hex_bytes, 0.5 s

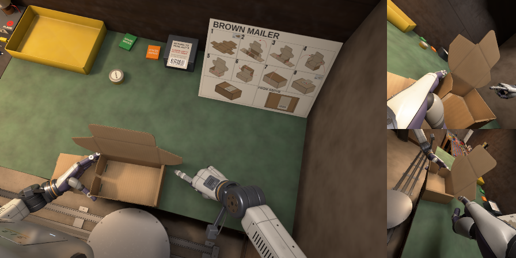R 40 862 104, 3 100 -2, -78 4 62, 0, tips 27 83 88, 26 144 97, 5 40 64, -10 38 58, -21 38 55. L -303 939 153, 98 7 -18, -19 4 -98, 96, tips -18 21 111, 26 -135 106, 4 -131 120, -15 -127 112, -35 -123 86. Base. Camera 1871, 1 94 33, 100 -1 0

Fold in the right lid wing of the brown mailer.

56D6E283185A7CE4B5FFF800800800800800800800800800800800800800800800800800800800800800000800800800800800800800800800800800800800800800800800800
